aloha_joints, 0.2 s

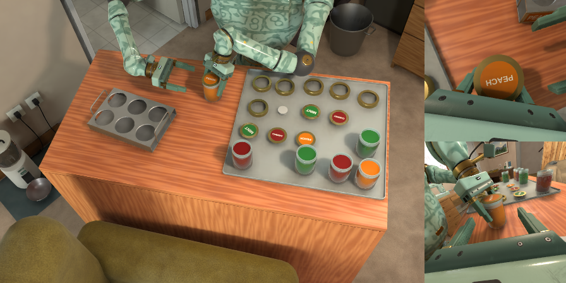R joints 107 67 -117 100 -12 63 -130, 495 -191 89, 5 99 -14, 100 -5 1, 94. L joints 80 0 -66 100 93 -125 -85, 490 -99 51, 35 -24 -91, -54 -84 1, 67. Torso joints 236. Base. Camera 1493 249 1297, -51 -20 -84, -23 97 -9
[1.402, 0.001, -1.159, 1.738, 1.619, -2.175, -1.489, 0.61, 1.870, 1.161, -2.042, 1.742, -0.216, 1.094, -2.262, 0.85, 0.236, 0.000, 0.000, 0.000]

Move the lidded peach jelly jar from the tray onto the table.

[1.399, -0.001, -1.160, 1.735, 1.614, -2.171, -1.493, 0.78, 1.868, 1.161, -2.042, 1.741, -0.216, 1.095, -2.263, 0.85, 0.236, 0.000, 0.000, 0.000]
